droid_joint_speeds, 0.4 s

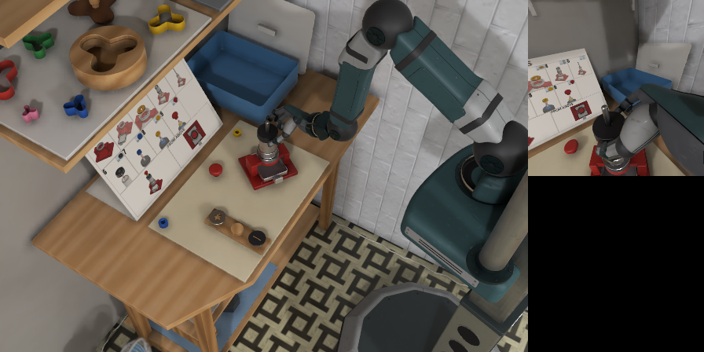R joints -9 54 121 -54 62, 606 126 167, 44 61 -66, 81 -58 1, 40, tips 14 9 124, 15 84 125, 6 44 70. Torso joints 791. Base. Camera -164 872 1426, 43 -40 -81, -69 -72 -1

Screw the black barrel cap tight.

[-0.02, -0.30, -0.26, 1.23, -1.14, 0.56, 0.000, 0.000, 0.000, 0.000, 0.000, 0.000, 0.000, 0.000, 0.003, 0.000, 0.000, 0.000, 0.000]
